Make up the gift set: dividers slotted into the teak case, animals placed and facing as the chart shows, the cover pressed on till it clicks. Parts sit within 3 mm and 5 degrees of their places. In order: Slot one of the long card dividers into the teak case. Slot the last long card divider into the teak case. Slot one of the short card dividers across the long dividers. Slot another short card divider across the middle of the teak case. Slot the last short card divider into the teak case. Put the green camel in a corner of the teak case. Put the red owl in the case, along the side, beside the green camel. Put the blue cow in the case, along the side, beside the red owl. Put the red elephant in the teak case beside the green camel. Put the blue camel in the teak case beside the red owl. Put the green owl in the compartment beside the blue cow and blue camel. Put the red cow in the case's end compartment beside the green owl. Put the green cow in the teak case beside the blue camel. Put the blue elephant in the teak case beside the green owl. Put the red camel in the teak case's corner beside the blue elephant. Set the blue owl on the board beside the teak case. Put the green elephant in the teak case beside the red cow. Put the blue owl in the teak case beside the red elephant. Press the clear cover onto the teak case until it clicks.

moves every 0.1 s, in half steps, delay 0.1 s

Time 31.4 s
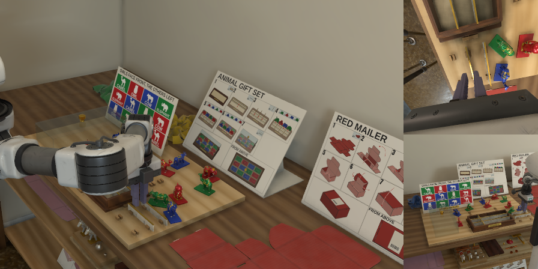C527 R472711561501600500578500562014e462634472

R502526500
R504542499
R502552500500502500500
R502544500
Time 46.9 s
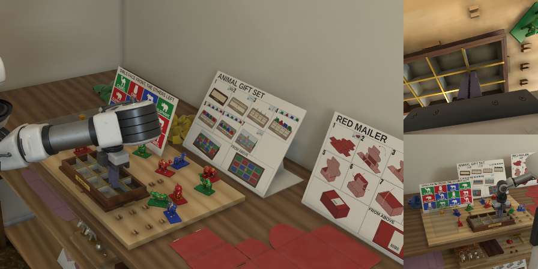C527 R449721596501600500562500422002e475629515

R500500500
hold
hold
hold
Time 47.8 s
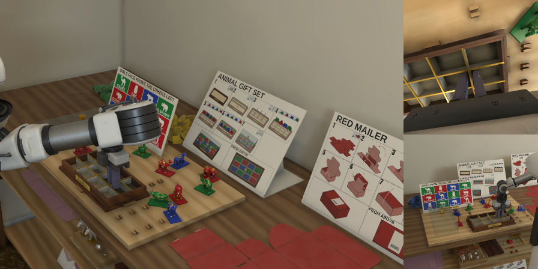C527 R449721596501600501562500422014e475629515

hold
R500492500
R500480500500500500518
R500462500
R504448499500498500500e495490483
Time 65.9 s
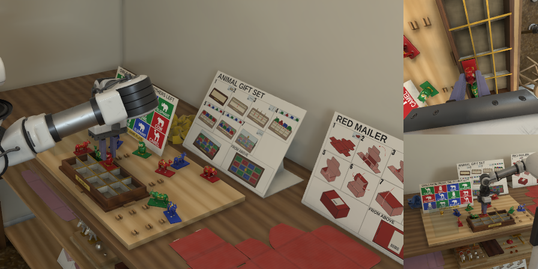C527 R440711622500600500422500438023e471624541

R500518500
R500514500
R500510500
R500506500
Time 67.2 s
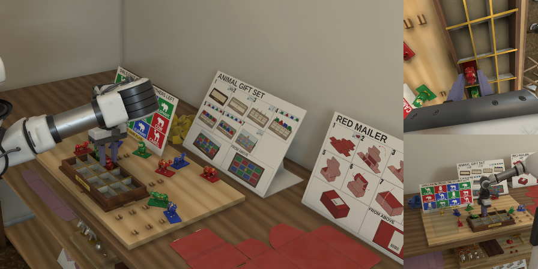C527 R440715622500600500422500438030e472627542

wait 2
R500490500
R500478500
R502462500
R506450501500496500500
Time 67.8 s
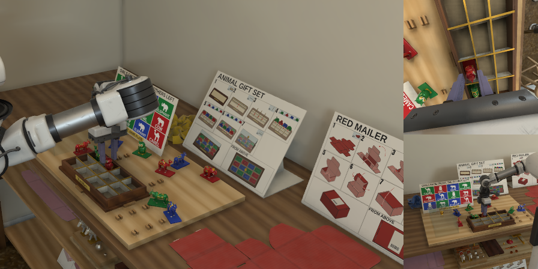C527 R440712622500600500422500438030e471625541

R519454505500484500500
R536468511498468500500
R558486519498448500500
R577496527500432500500
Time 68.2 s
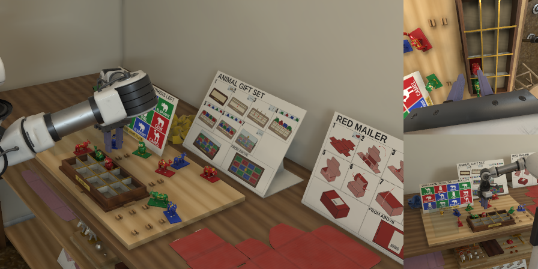C527 R446703624500600500434500425030e471623539

R589500529502422500500
R593500528502416500500
R595502528500414498500
R596502530500414498500
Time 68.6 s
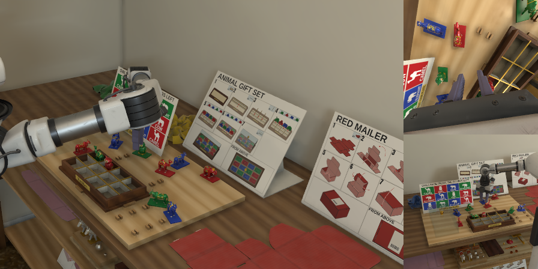C527 R465703630499600500487500401030e473630540

R596502532500414498500
R594502530502416498500
R583504526502426498500
R570510522500438498500
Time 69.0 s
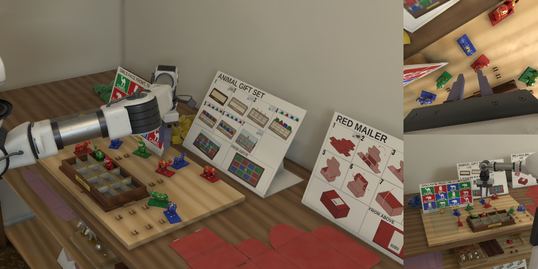C527 R483703636499600500542500409030e473637545

R547522515500456500500
R526530510500474500500
R511528504
R502520502502498498500
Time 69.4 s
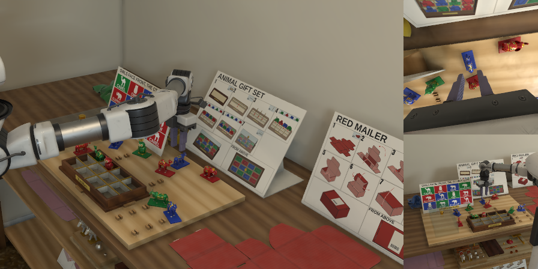C527 R495708639499600499571500429030e472643551

R500510500
hold
hold
R500508502500498500500
R500518502
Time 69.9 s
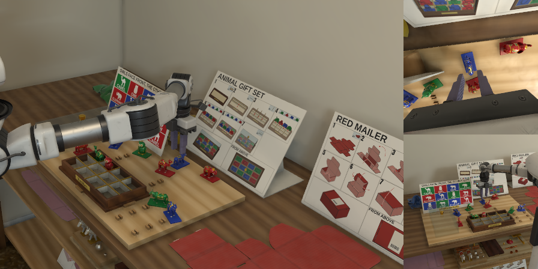C527 R495710639500600500571500429030e473644551

R500530502
R500538500
R500532500
R500522500
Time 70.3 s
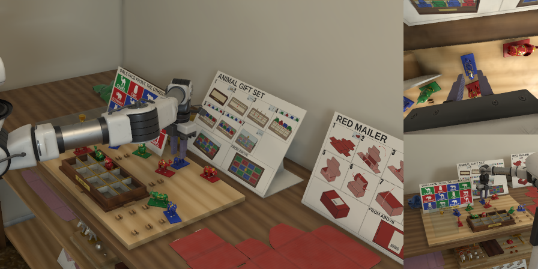C527 R495716639500600500571500430030e473647552

R500510500
hold
hold
R500500500500500500470
hold
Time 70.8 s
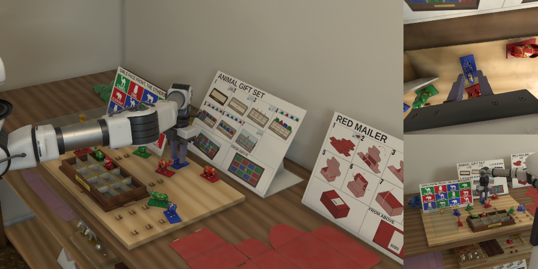C527 R495719639500600500571500430030e473649552

hold
hold
hold
hold
hold
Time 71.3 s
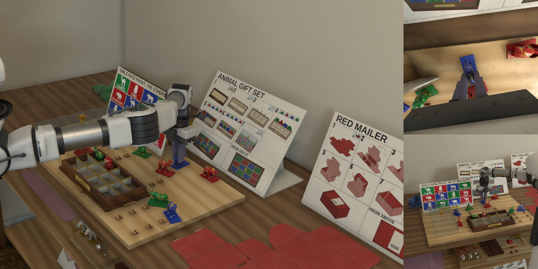C527 R495719639500600500571500430015e473649552

hold
R500490500
R500476500
R500456500
R500442500500498500500
R495438497500494500500
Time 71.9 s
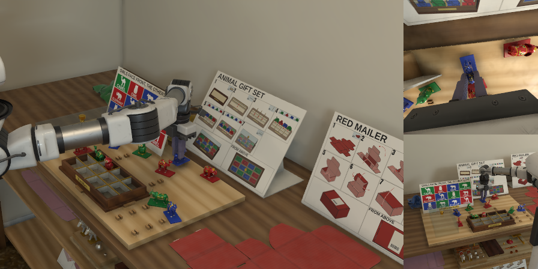C527 R495714639500600500571500430015e473646552

R488444490500488500500
R472462476500472500500
R454480465500454500500
R436492451500436500500
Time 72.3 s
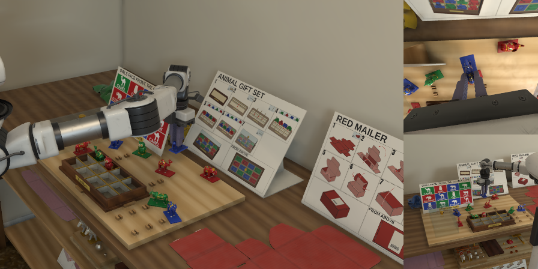C527 R492703637500600500579500439015e473640547

R422498439498424502500e516498433
R415500434498418502500
R413500432498416502500
R413500434500416502500
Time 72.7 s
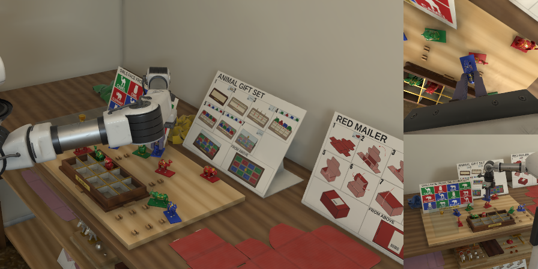C527 R476702624501600500599499488015e476638533

R415502436500418502500
R427506444498428502500
R440512455498442502500
R461522470500462502500
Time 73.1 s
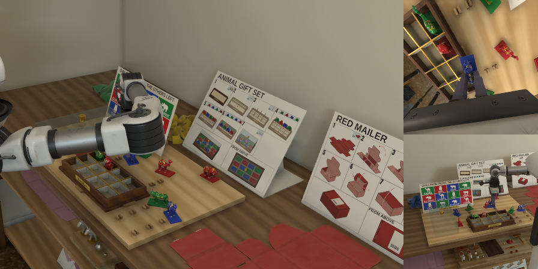C527 R459702611500600500589499546015e477638522

R479530483500480500500
R493528493500492500500
R496518499
R500508500
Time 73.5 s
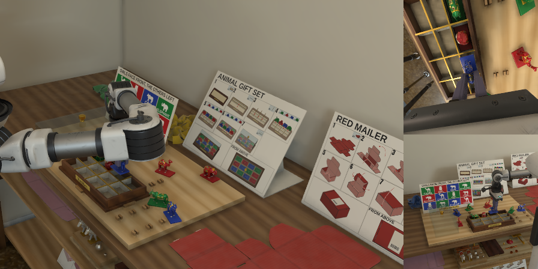C527 R453708606500600500578500562015e478640519

R500502502500500500500
hold
R500500500
hold
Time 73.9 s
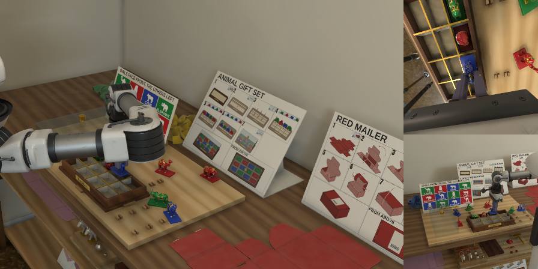C527 R453709606500600500578500562015e478641519

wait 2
R500504500500502500500
R500508500500504500500
R500510500
R500512500
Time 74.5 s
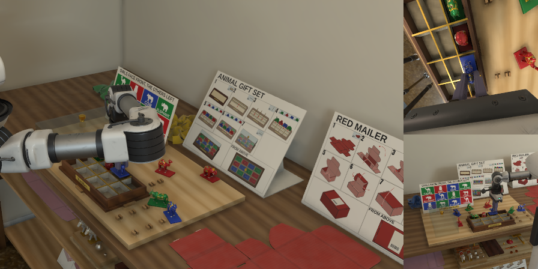C527 R453710606500600500580500561015e478642519

R498516500
R498518500
R500520500
R500520500
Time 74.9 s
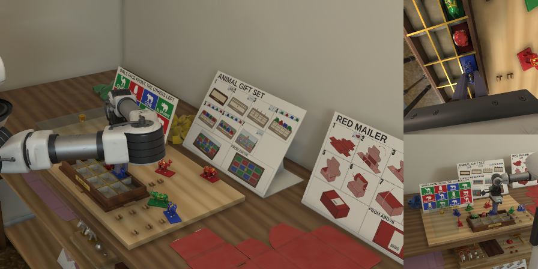C527 R453714606500600500580500561015e478643520

R500516500
R500510500
hold
hold
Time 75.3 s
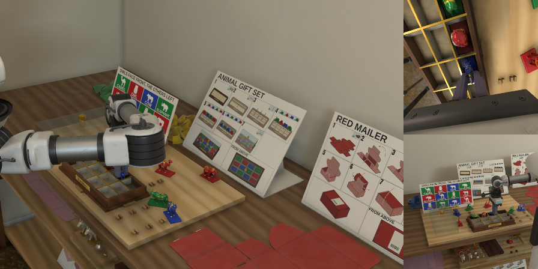C527 R453717606500600500580500561015e478645520

hold
R500500500500500500510
R500500500500500500507
hold
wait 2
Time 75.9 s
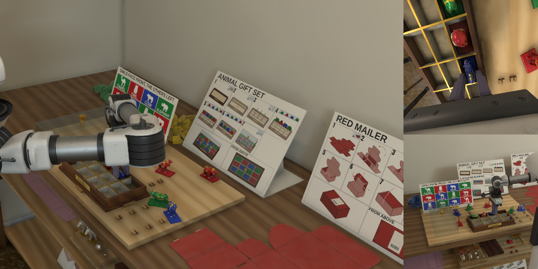C527 R453717606500600500580500561025e478645520

hold
hold
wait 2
R500490500
R500480500500500500519
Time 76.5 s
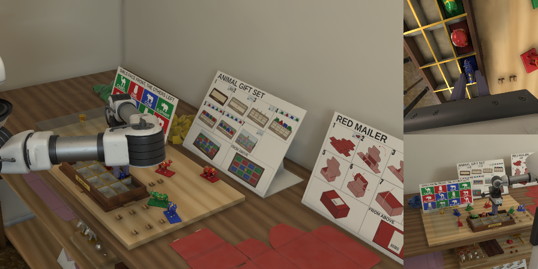C527 R453717606500600500580500561022e478645520

R502464500500502500500
R504454501500506500500
R515460504500518500500
R527472506498532500500
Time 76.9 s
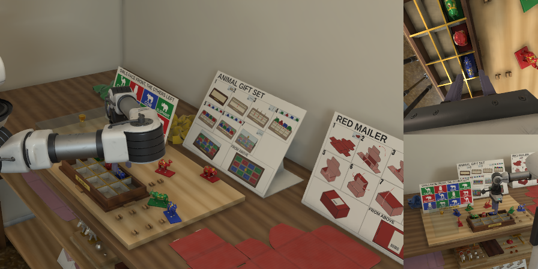C527 R453710607500600500581500559041e478641519

R544486509498552500500
R555496514500568500500
R563500515500576500500
R565500516500580500500
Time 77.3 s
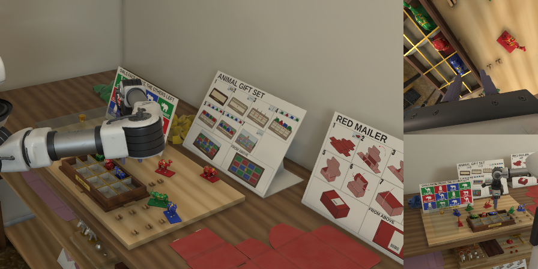C527 R462706609500600500597500526041e477638519

R565502516500582500500
R565502516500582498500e500502512
R565500516500582498500
R567500514500582498500
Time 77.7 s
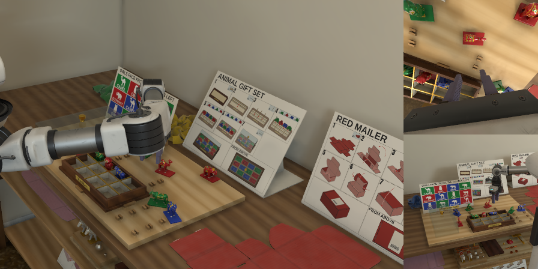C527 R476706612499600500594500465041e477638522

R567500514500582498500
R565502516500580500500
R565500516500580500500
R567500514500582498500
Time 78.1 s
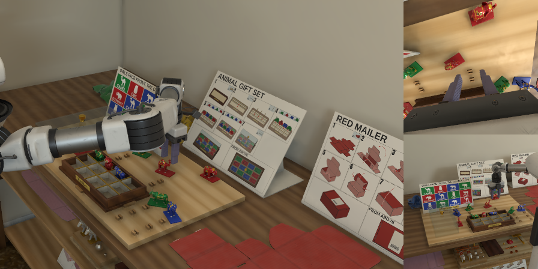C527 R491706616499600500556500417041e477638526

R567500516500582498500
R565500516500582498500
R565502514500582498500
R565500514502580498500
